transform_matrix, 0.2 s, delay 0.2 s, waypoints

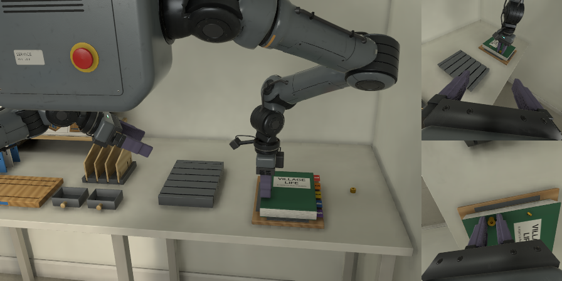R 326 -323 58, 0 0 -100, 100 -1 0, 23. L 224 -16 238, 39 -73 -56, -88 -47 0, 94. Base. Camera -711 -369 673, 90 17 -41, 17 -98 -4
right matrix: 0.009 1.000 0.001 0.326 1.000 -0.009 0.001 -0.323 0.001 0.001 -1.000 0.058; gripper: 0.023
left matrix: 0.265 -0.880 0.393 0.224 -0.495 -0.474 -0.728 -0.016 0.827 -0.001 -0.562 0.238; gripper: 0.094
base: 0.000 0.000 0.000

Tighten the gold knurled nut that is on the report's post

right matrix: -0.024 1.000 -0.001 0.327 1.000 0.024 0.000 -0.323 0.000 -0.001 -1.000 0.058; gripper: 0.010
